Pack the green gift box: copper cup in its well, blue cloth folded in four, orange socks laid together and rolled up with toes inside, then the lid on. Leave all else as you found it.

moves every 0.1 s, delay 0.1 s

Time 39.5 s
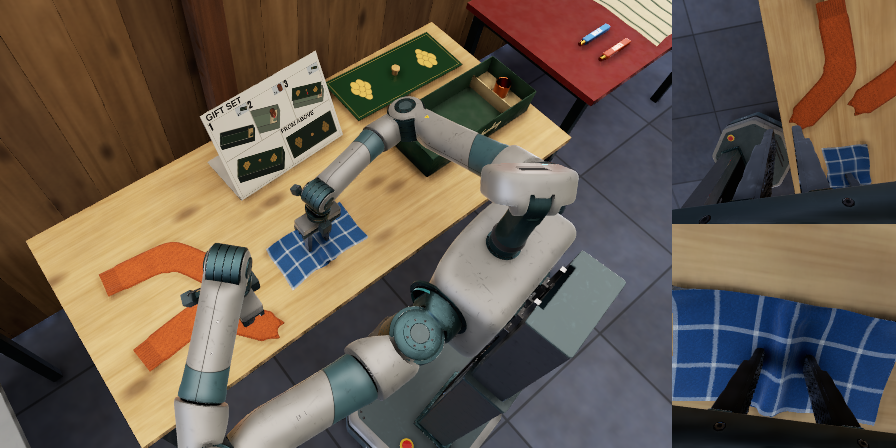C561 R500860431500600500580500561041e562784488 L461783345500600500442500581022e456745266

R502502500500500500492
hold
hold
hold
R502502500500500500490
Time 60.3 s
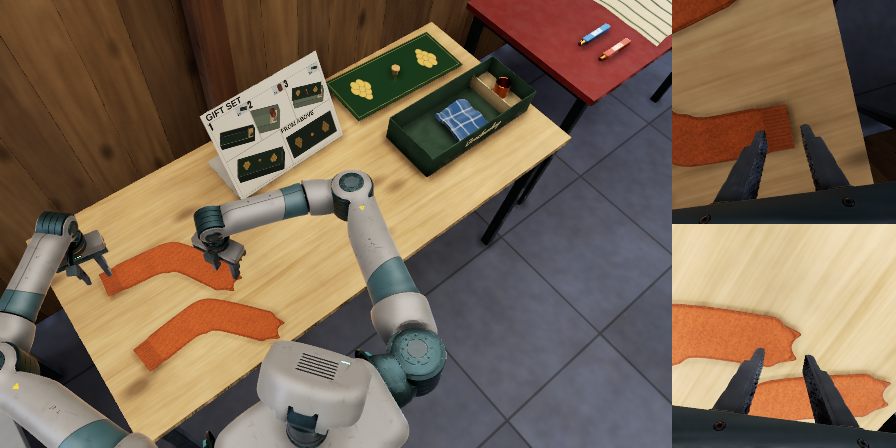C561 R438843400500600500590500456049e521769415 L352842395501600499413500451044e351766310

hold
L501499500
hold
hold
hold
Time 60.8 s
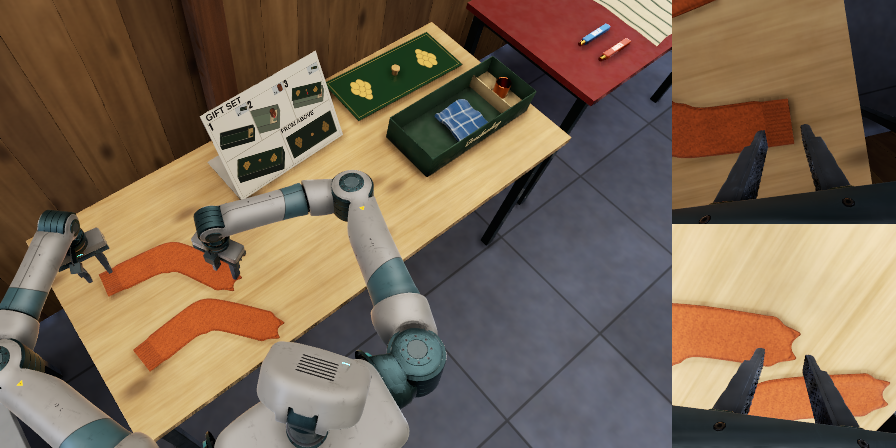C561 R438843400500600501590500456049e521769415 L352843397500600500415500448044e352767311

hold
R501515500 L500514500
R501530501 L499530500
R501544501 L499544500
R501547501500499500500 L500546501501501501500e509522507
R501538500 L501537500
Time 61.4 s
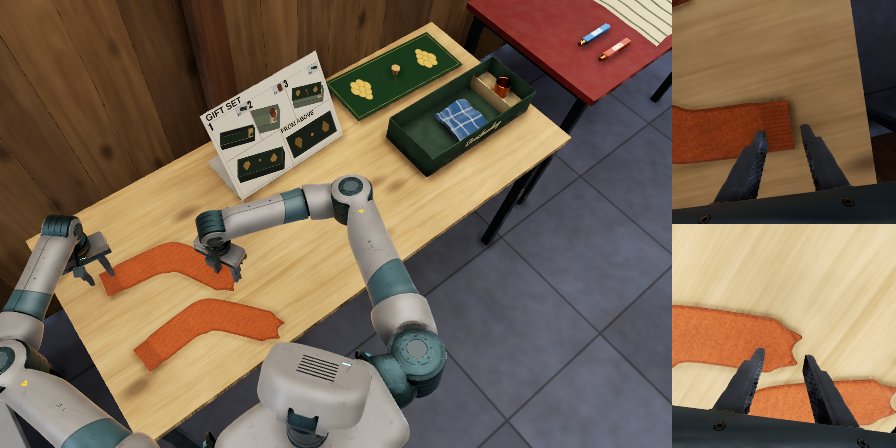C561 R438850400500600500590500456049e521773414 L351850397500600500415500448044e353771312

R501525500 L501524500
R501513499 L501513499
R501505500500500501488 L501505500500500500488
R499503500 L503502501500500500500
R497503502500500500488 L505502502500500500481
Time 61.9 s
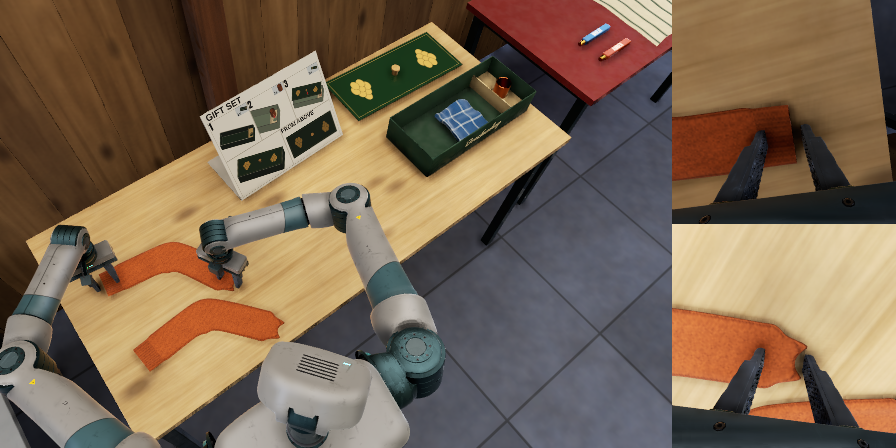C561 R438860400500600501590500457038e521779413 L352860397500600501414500449040e355775313

R494503503 L506502503
R494503503500500499490 L507502503500500500490
R493503504499500499490 L508502503
R493503504499500499492 L508502503499500500495
R493503504500500500492 L508502504499500500495
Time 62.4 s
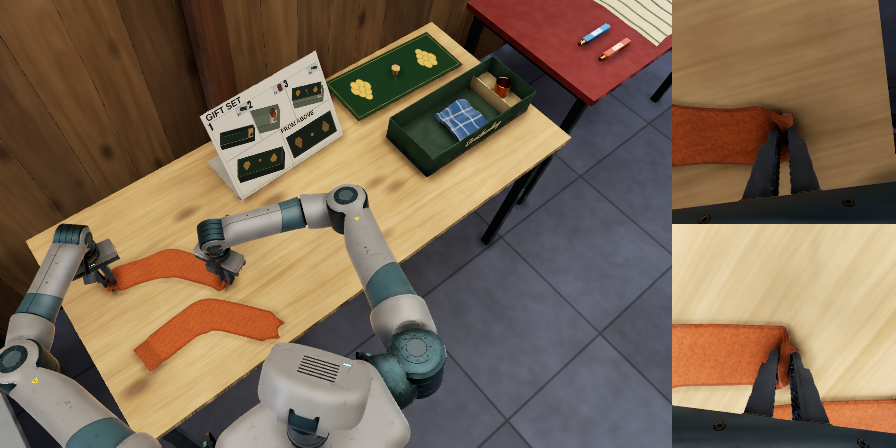C561 R435860401500600500590501457015e519779412 L353860398500600501414501449011e355775314

R493503503 L508502504
R495503502500500500495
hold
L503502500500500500490
hold
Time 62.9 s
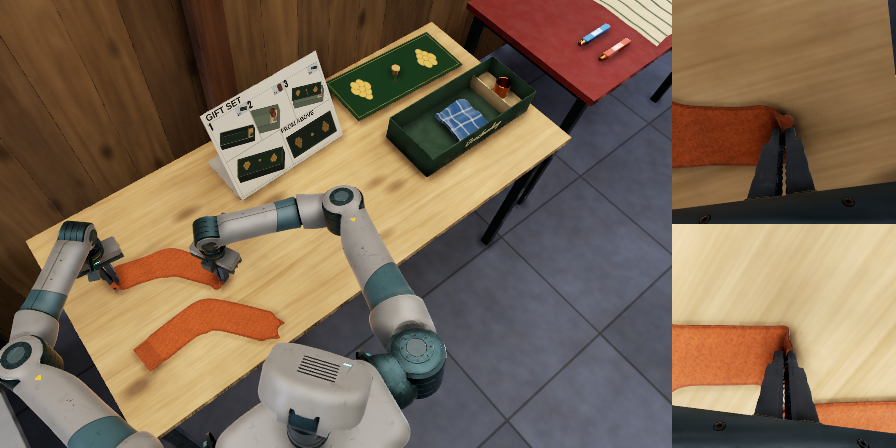C561 R433860402500600500590500457003e517779411 L355860399500600500414500449005e357775316

hold
hold
L501502499500500500500
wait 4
R501494500e498494501 L501492499
R501484500 L501481499
R501470500 L501464499500499500500
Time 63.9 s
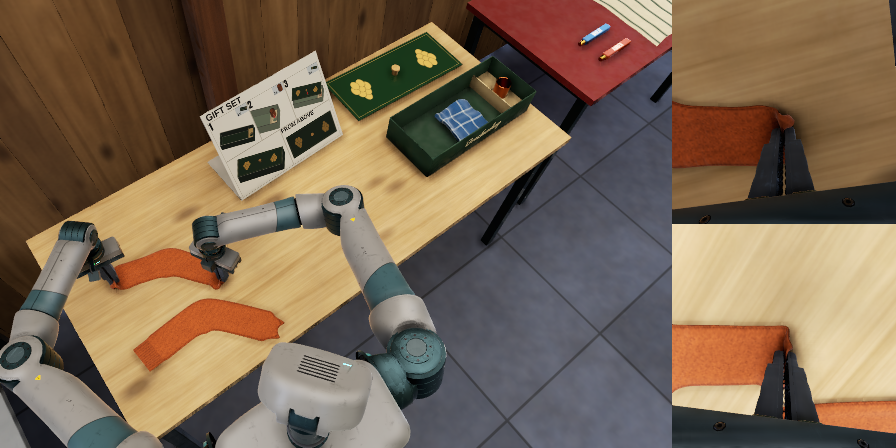C561 R433860403500600500590500457003e516779411 L356860400500600500414500449004e356775316

R502457499500499500500 L502450498500498500500
R504449497500497500500 L506443494500497500500
R507449496500496500500 L511444488500496500500e490472491
R515454491500495500500 L520455479500495500500
R525462486500495500500 L528467470500495500500
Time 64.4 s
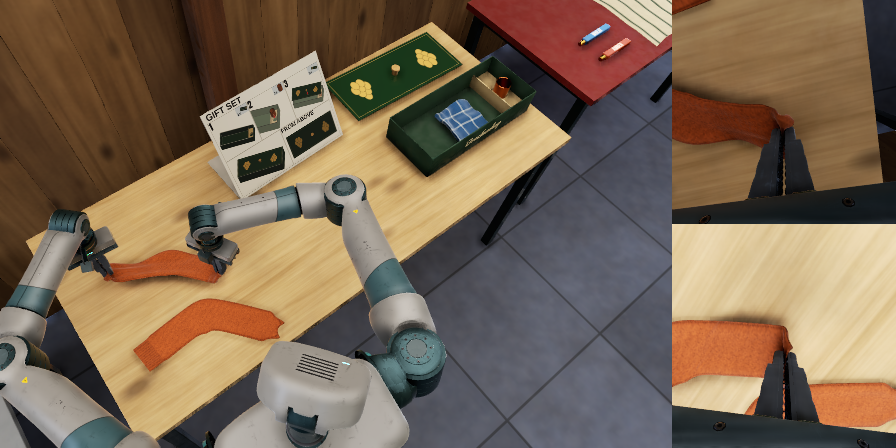C561 R433845402500600500591500459003e518770414 L357843398500600501416500446004e353767313

R535475480500495499500e526485509 L535482461499495500500
R541487476500495499500 L539492457499494499500
R544496474499495499500 L541499455499494499500
R545502472499495499500 L541503454499494499500
R543507470499494500500 L540505454499495499500e490505475
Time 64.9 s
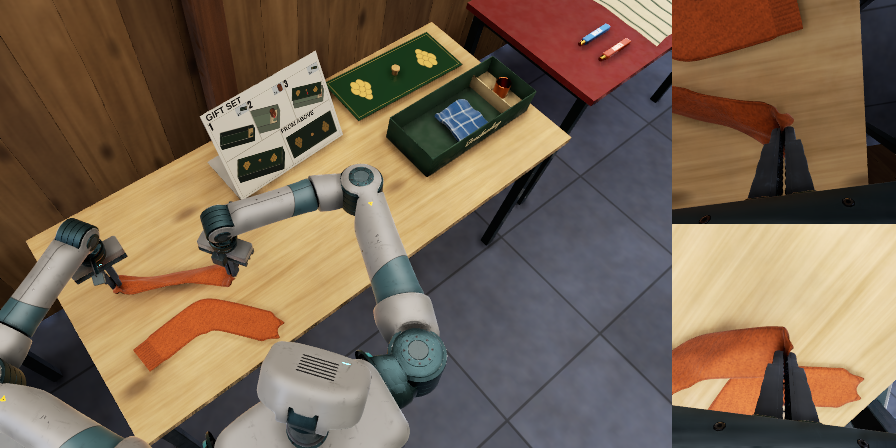C561 R445835395500600501594501465003e527765417 L369835384499600501420500440004e346763302

R540512468500495500500 L539508453500495499500e491505476
R534518465500495500500 L536513452500495499500
R528522462500495499500 L531519452500495499500
R521527461499495499500 L525526452499495499500
R516530461e495523495 L520532453
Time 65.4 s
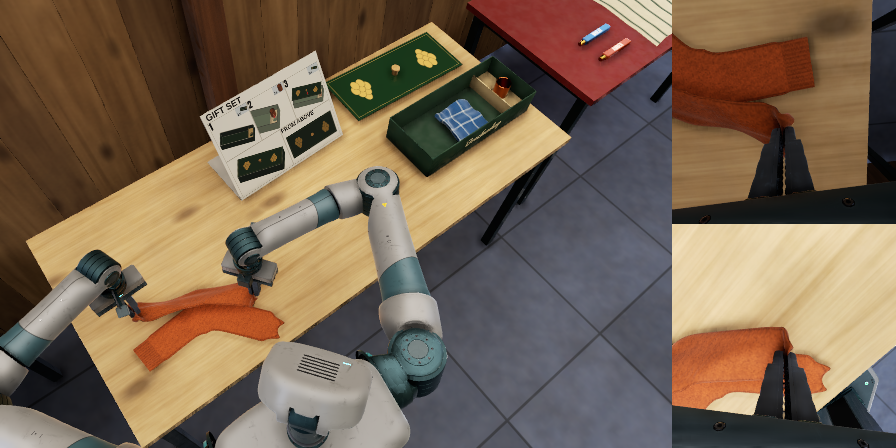C561 R460840382500600501596501472003e537769418 L383839366499600501424500435004e342766291

R512534463e493525494 L516537456
R511535466 L513539459
R509532472 L510535467500499500500
R507526479 L508529476
R504516487 L505518486
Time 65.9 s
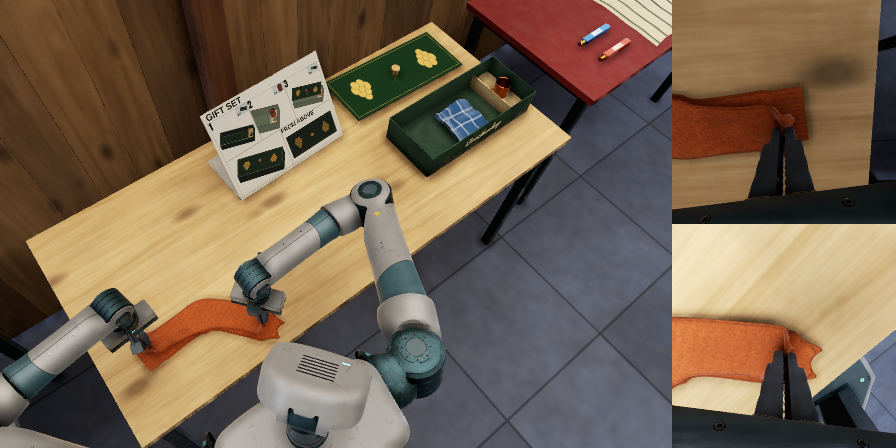C561 R464854368500600500597500475003e534779415 L388853349500600500426500433004e340773280

hold
hold
hold
hold
hold
R501499500500499501517 L501499499500500500516
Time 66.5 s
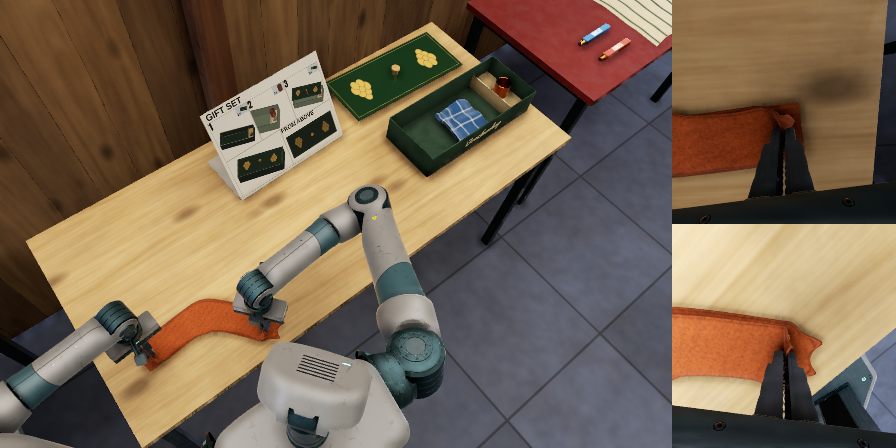C561 R465858365500600500597500475003e533782414 L389858346500600500426500432004e340776278

R505499499 L498499497
R509499498501500500529 L495499494500500500533
R513500497 L493499491
R514497496500500500500 L492497491
R511486499 L494489492
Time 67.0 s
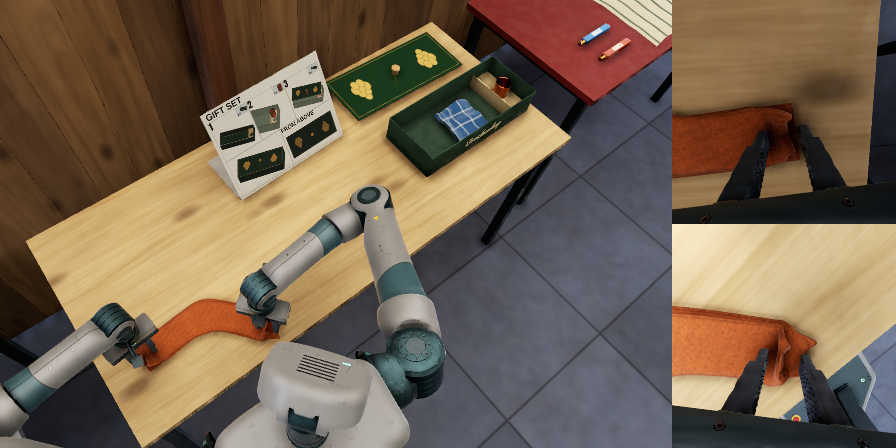C561 R467858364500600500597500475040e535783414 L387858344500600500426500432040e339775276

R509472503 L496478495500500500512
R509456513 L498464497e496479498
R513445524 L499453498500500500533
R517440536 L499446498
R521442544e542451509 L499444498500500500519
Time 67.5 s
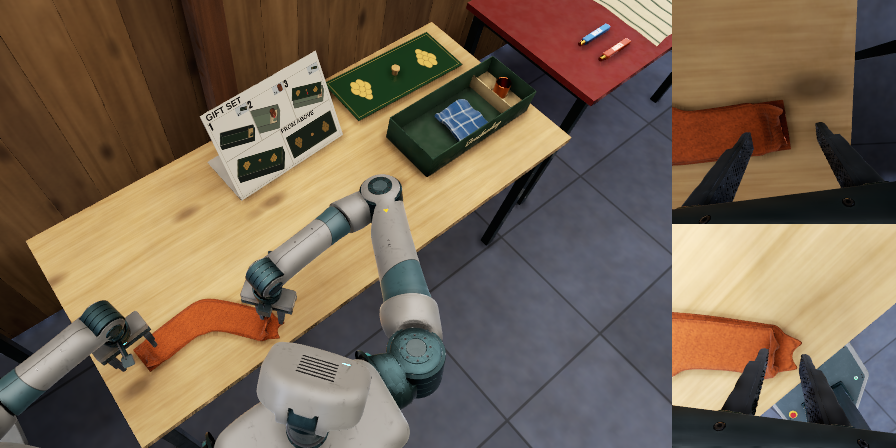C561 R471844369500600500597500475040e540775417 L385847342500600501426500432085e338770273

R523445550 L500451498
R523448551 L501462498
R520456545 L501476498
R517467534
R510479521
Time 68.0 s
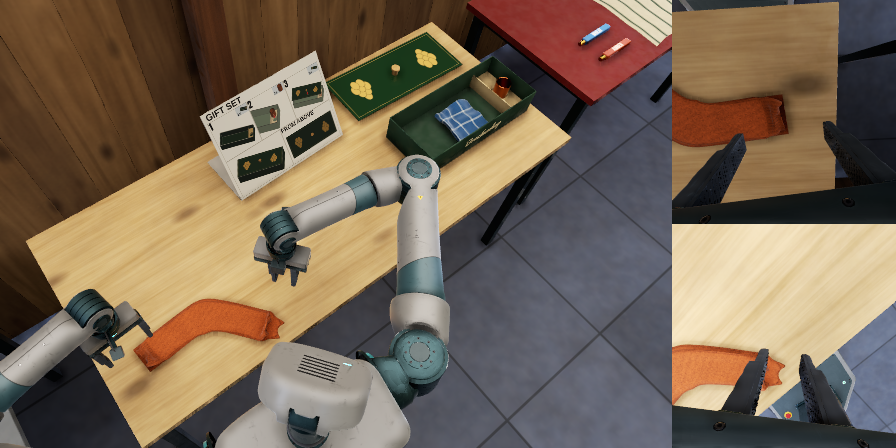C561 R480824387500600500597500475040e558758419 L385831342500600501426501432100e336762272

R506489510
hold
hold
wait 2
L502500500
L506501501500500499500
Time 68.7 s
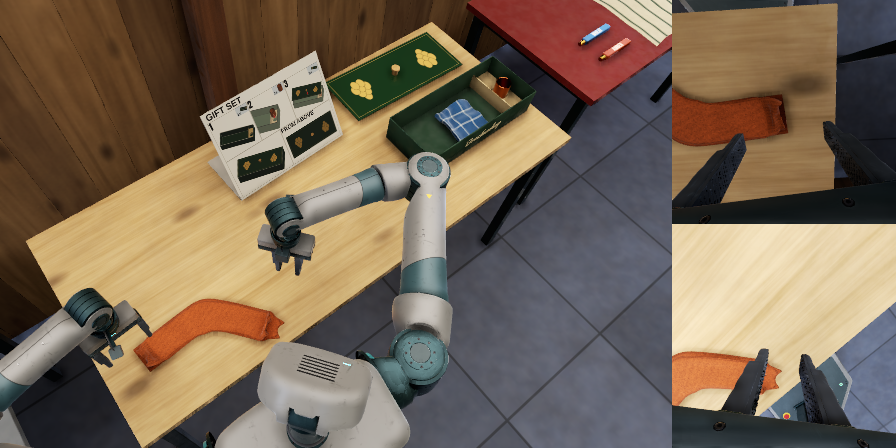C561 R482820391500600500597500475040e562755418 L385830342500600500426500432100e336761272

L512503502500501497500
L519504503501501494500e501500506
L527506504502501492500e502501508
L535507505502501489500e501502507
L543508505502502487500e502505510
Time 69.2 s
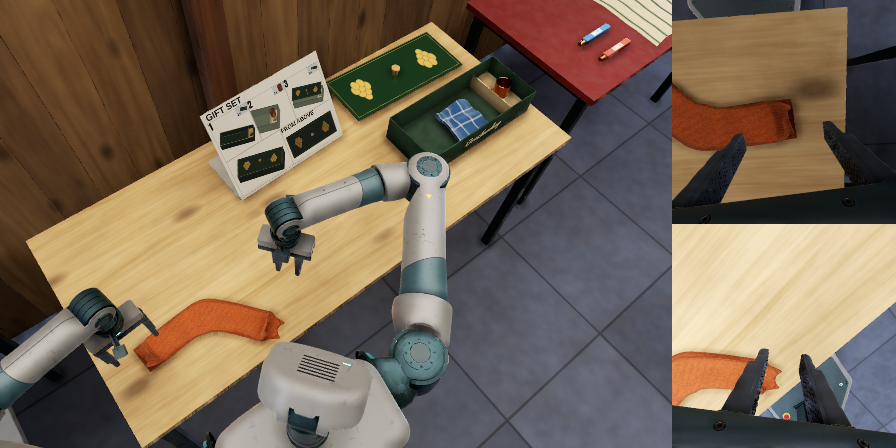C561 R482820391500600500597500475040e562755418 L390832343505600501426504433100e337762273

L550509505502502484500e502506510
L557508505503501482500e503505512
L564506505503500480500e503506513
L570503504502499477500e504507515
L574500503502499475500e504507515
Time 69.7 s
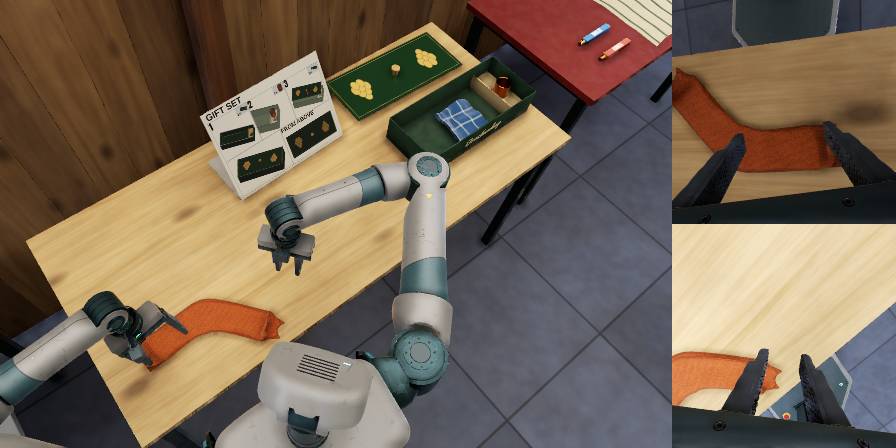C561 R482820391500600500597500475040e562755418 L409835345526597503428522435100e338763278

L577496503501497473500e505509516
L579492502500496472500e505510517
L580487502499494471500e506512518
L579483502498492470500e506511518
L576478503497490469500e507511518
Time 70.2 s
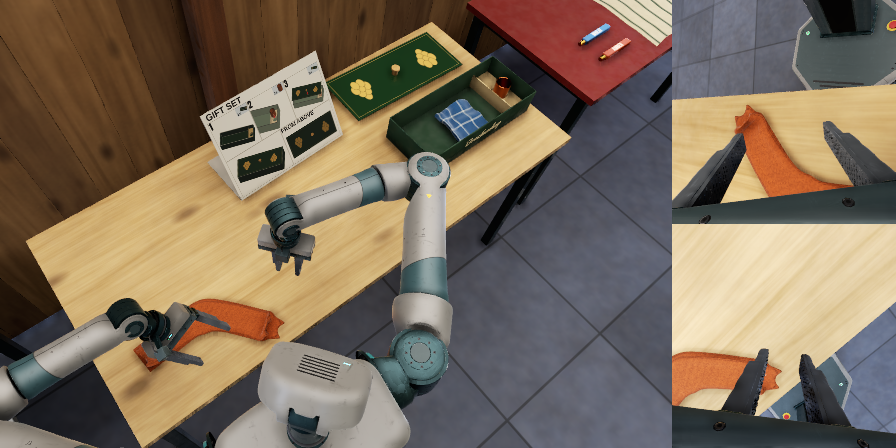C561 R482820391500600500597500475040e562755418 L439834345557582505442545432100e340766284

L573475505496488469500e508513519
L568472507495486469500e509514519
L562471510493484470500e509515519
L554471513492483470500e509514519
L547472516491481472500e510515519
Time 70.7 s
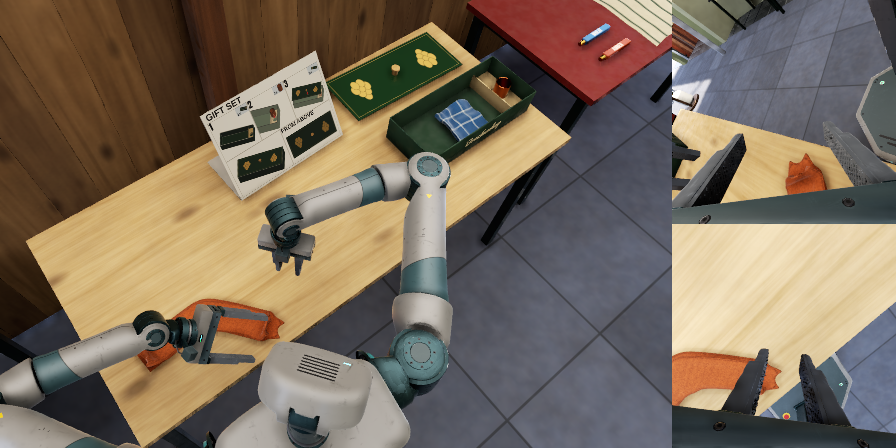C561 R482820391500600500597500475040e562755418 L468825347584553512475557422100e343770292

L539475519490479473500e510516518
L531479521488478475500
L523485523487477478500
L515491525487476480500
L509497525486475482500
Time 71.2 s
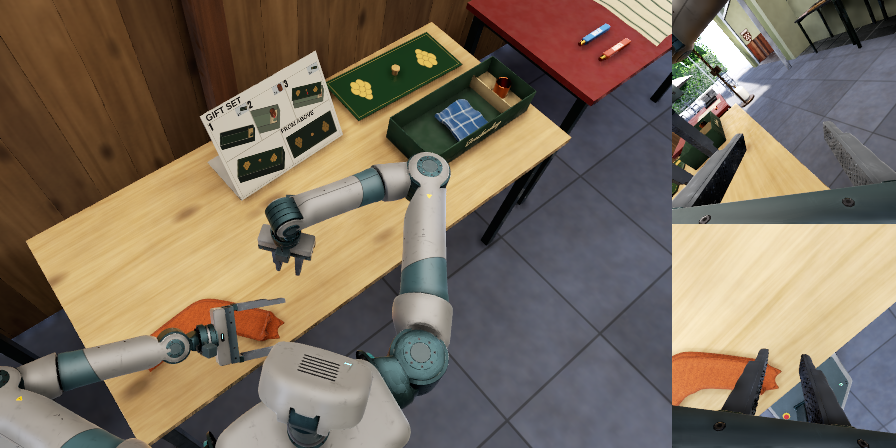C561 R482820391500600500597500475040e562755418 L483816355592524531518546413100e347775300

L502504525486475485500
L497509523486475487500
L492515521486475490500e511514514
L488520518486476492500e512512514
L484523515487477494500e511509514
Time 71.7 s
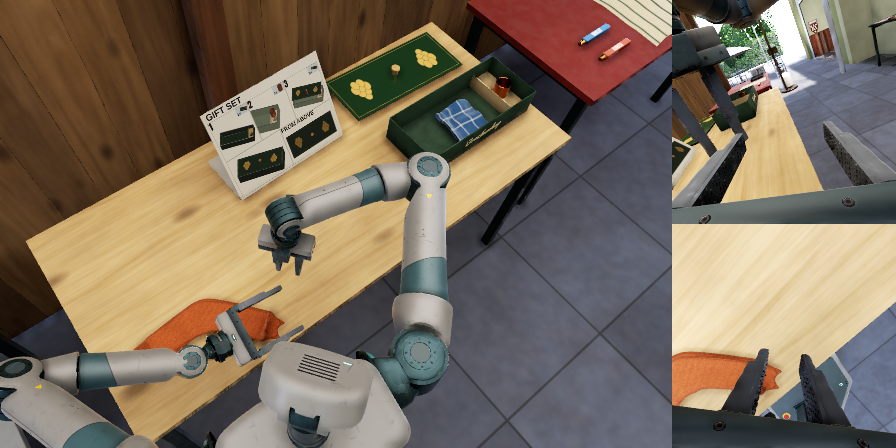C561 R482820391500600500597500475040e562755418 L484817364581515557554521418100e352780306

L482526512488478496500e510509513
L480527509488479497500e510509512
L480527506489480499500e509508512
L480526503490482500500e509507511
L480525500491484501500e509506510
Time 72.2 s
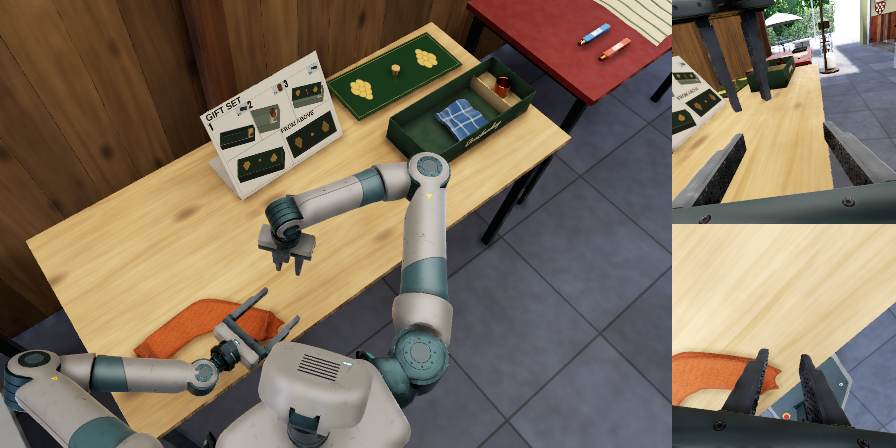C561 R482820391500600500597500475040e562755418 L477827370562522575576505436100e356784311

L481523499492486502500e508504509
L482521498493487502500e507504508
L484518497494489502500e506504506
L487515496495491502500e504503505
L490511496496493502500e504503504
